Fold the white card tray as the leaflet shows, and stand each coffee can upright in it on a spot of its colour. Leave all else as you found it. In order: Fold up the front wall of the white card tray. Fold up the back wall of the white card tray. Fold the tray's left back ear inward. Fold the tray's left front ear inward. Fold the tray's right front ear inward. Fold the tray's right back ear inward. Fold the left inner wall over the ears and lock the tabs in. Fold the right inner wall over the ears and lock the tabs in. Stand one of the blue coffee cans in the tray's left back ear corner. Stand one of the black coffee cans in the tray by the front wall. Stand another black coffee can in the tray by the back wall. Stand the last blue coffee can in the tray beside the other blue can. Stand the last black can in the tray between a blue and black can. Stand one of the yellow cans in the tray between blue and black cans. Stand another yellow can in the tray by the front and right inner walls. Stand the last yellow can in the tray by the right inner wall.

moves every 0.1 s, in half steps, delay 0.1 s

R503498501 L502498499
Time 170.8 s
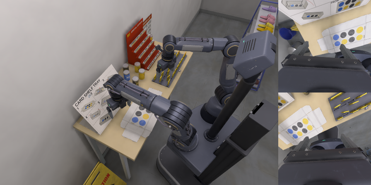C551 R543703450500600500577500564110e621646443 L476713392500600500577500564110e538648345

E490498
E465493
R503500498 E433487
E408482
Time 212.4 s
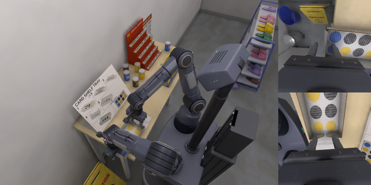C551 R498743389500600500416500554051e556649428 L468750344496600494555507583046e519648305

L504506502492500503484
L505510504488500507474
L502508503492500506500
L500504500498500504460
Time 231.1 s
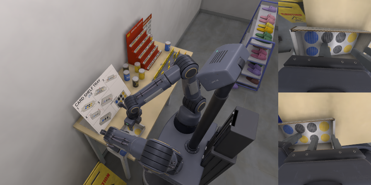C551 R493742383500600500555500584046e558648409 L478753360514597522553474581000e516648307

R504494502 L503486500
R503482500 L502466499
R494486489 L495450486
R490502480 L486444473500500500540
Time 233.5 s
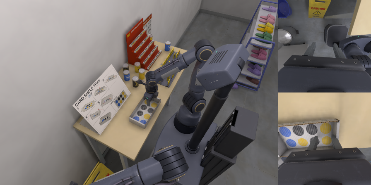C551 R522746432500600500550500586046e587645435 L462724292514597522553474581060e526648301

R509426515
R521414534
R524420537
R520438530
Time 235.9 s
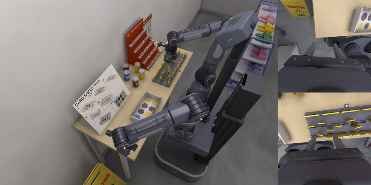C551 R556725492500600500551501586060e632648492 L492723345514597521554474581060e556648353

hold
hold
hold
hold
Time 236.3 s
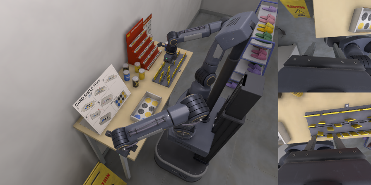C551 R556725491500600500551500586060e632648492 L491724344514597522553474580060e556648353

hold
R469500499501500502500
R433502499502500503500
R410504499504500505500
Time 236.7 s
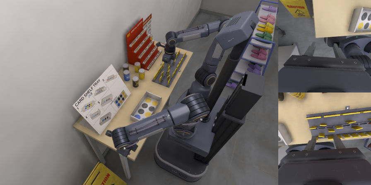C551 R549726491499600501551500586060e625646490 L491724344514597522553474580060e556648353

R398506498503500508500
R392506498503500508500
R391504496503500508500
R389504497503500508500
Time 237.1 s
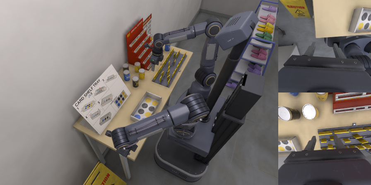C551 R525727490495600503551500586060e603645483 L491724344514597522553474580060e556648353

R392504498503500508500
R393504499505500509500
R395502498505500509500
R393502499503500508500
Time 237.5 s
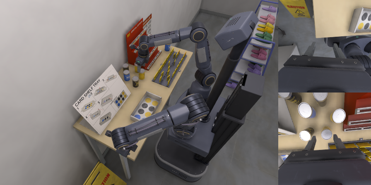C551 R498728490489599507551500586060e583650479 L491724344514597522553474580060e556648353

R395504498503500508500
R412504497503500508500
R430500498
R463498501501500504500
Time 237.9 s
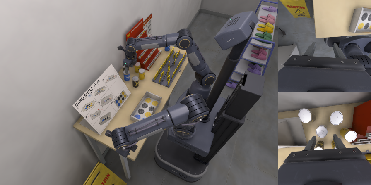C551 R480729489486599508551500586060e567659476 L491724344514597522553474580060e556648353

R488498501
hold
hold
hold
hold
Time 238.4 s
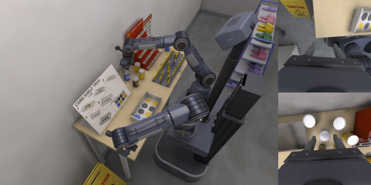C551 R480729489485598508551500586060e566660476 L491724344514597522553474580060e556648353

hold
R504498502
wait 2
R503498500
hold
R503510500
R503532500
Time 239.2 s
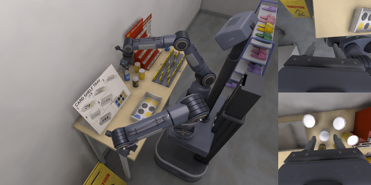C551 R480730489485598508551500586060e566660476 L491724344514597522553474580060e556648353

R503548500
R500552500
R501540502
R503516500
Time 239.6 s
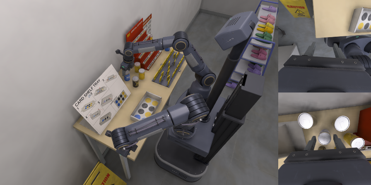C551 R479739489485599508551500586060e564662476 L491724344514597522553474580060e556648353

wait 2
R503498500500500500460
R503498500500500500460
R501498502500500500460
hold
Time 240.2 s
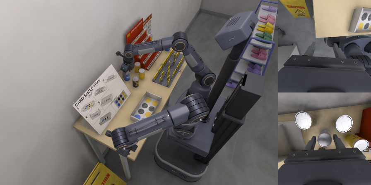C551 R480740489485599509551500586060e564662476 L491724344514597522553474580060e556648353

hold
R503498500500500500460
R503498500500500500490
R503498500500500500490
R503482500501500502490
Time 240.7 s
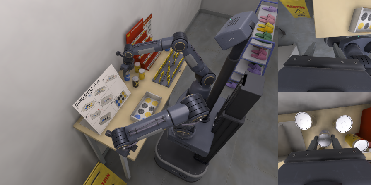C551 R479741489485599509551500586045e563662476 L491724344514597522553474580060e556648353

R503450500
R503420500
R503406500
R506410485499498498500
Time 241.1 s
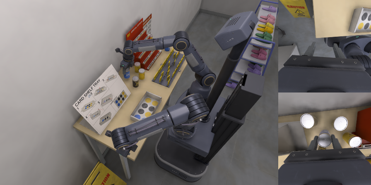C551 R480729489485598509551500586045e566660476 L491724344514597522553474580060e556648353

R511420459500496500500
R517450431500494500500
R523484409500492500500e521482458
R524508398500490500500
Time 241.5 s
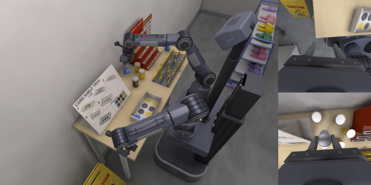C551 R483715475485598508547500588045e570656470 L491724344514597522553474580060e556648353

R525514395500490500500
R524514398500492500500
R526514394498490501500
R526514394498490501500
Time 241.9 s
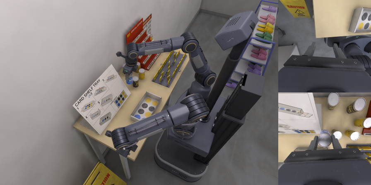C551 R488719452484598507540500592045e574654461 L491724344514597522553474580060e556648353

R526512396500490500500
R525514395500490500500
R525514395499490498500
R526514394499490498500
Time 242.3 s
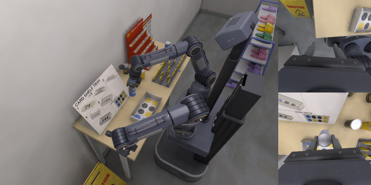C551 R492722432484598506534500594045e575654452 L491724344514597522553474580060e556648353

R525514395498492501500
R522512407498492501500
R520510421500492500500
R514504446
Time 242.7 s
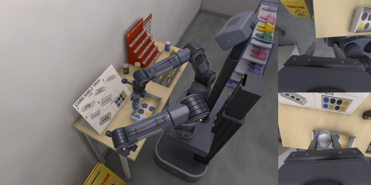C551 R497725410484599505528500596045e575657442 L491724344514597522553474580060e556648353

R507500479
hold
hold
hold
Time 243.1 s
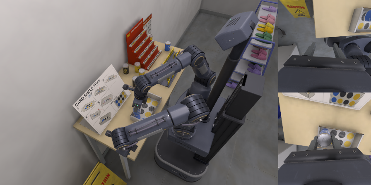C551 R498725405483599505527500596045e575658441 L491724344514597522553474580060e556648353

R503526500
R503552500
R504558502500498500500
R504546502
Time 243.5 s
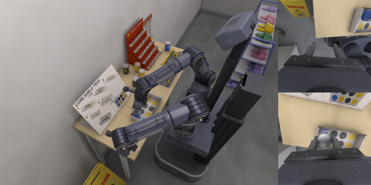C551 R498734405483599505527500596045e574659440 L491724344514597522553474580060e556648353

R503534500
R503520500500500500510
R503510500500500500508
hold
